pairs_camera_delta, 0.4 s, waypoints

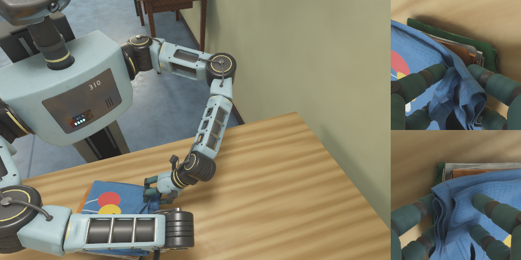R -146 313 615, -50 46 73, -86 -32 -39, 29, tips 19 -23 131, 19 23 131, -19 22 131, -19 -23 131. L -139 209 691, -68 51 53, 73 42 53, 18, tips 18 17 131, 19 -17 131, -19 -16 131, -19 17 131. Base. Camera 1567, 1 -60 -80

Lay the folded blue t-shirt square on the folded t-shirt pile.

R: position x=+46 y=+4 z=+0 rotation rx=-0.4 ry=+1.0 rz=-1.4 grip=+1 thumb thumb_x=+0 thumb_y=+0 thumb_z=+0 index index_x=+0 index_y=+1 index_z=+0 middle middle_x=+0 middle_y=+1 middle_z=+0 ring ring_x=+0 ring_y=+0 ring_z=+0 | L: position x=+46 y=+4 z=+0 rotation rx=+0.0 ry=+0.1 rz=-0.1 grip=-1 thumb thumb_x=+0 thumb_y=-1 thumb_z=-1 index index_x=+0 index_y=+1 index_z=+0 middle middle_x=+0 middle_y=-1 middle_z=+0 ring ring_x=+0 ring_y=+0 ring_z=+0 | base forward=+0 left=+0 turn_left=+0.0
